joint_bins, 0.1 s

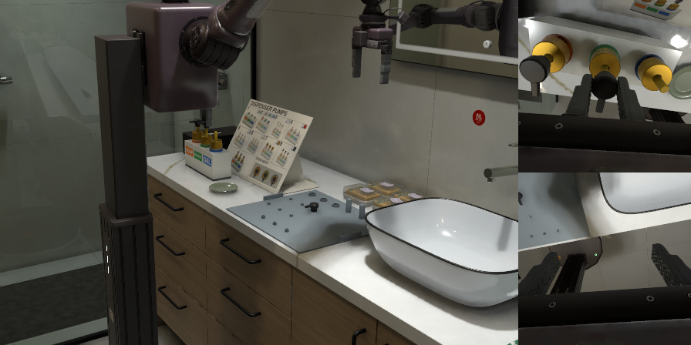R joints -22 139 31 102 -78 43 130, 460 -316 499, 0 0 -100, 0 -100 0, 110. L joints 74 86 -93 73 -72 4 -91, 371 614 199, 0 0 -100, 19 -98 0, 28. Torso joints 884. Base. Camera -519 -1685 746, 42 86 -29, 90 -44 0

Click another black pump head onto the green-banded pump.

128 128 128 128 128 128 128 255 127 127 127 127 130 128 128 43 128 128 128 128
